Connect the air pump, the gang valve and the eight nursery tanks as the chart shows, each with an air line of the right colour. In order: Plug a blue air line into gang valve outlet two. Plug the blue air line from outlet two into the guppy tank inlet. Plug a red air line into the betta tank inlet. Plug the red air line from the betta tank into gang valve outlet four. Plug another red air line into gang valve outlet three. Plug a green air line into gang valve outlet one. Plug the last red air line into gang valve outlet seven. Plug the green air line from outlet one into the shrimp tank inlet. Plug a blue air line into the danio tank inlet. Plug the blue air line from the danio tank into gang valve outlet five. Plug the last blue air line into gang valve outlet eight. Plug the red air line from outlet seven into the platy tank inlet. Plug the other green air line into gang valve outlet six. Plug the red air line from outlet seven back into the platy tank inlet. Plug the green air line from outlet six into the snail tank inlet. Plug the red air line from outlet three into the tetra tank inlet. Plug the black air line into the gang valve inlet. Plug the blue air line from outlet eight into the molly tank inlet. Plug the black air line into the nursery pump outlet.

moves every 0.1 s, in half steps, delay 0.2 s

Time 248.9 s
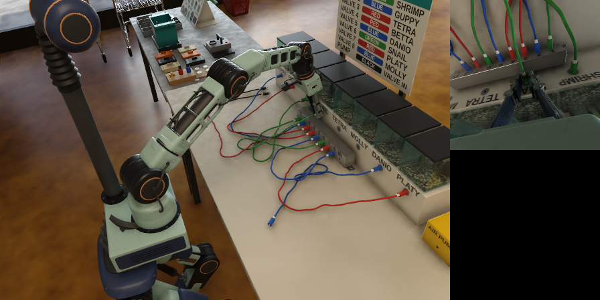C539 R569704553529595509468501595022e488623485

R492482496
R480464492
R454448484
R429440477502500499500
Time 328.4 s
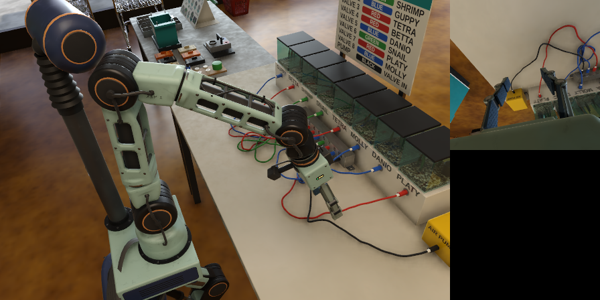C539 R543675412533594510469501595080e438578410

R500500500
hold
hold
hold
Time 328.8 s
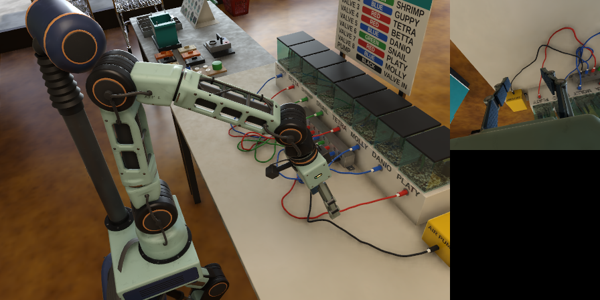C539 R542675413532594510469500595081e438577410

hold
hold
hold
hold
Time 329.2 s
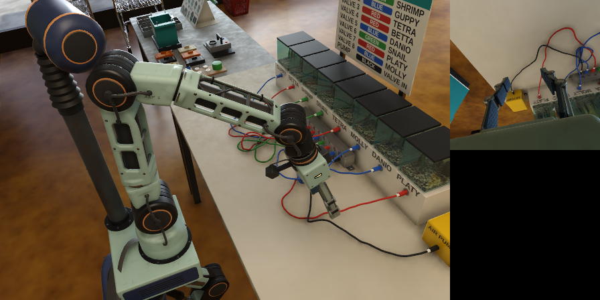C539 R542675413532594510469500595080e438577410

hold
hold
hold
hold
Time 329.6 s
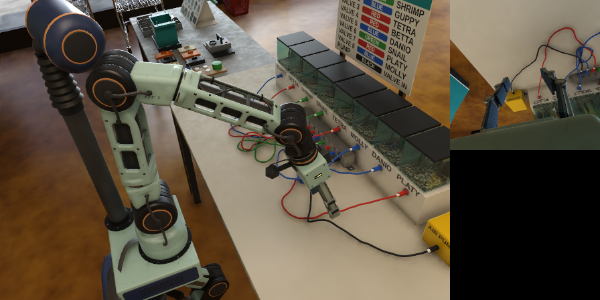C539 R542675413532594510469500595080e438577410

done
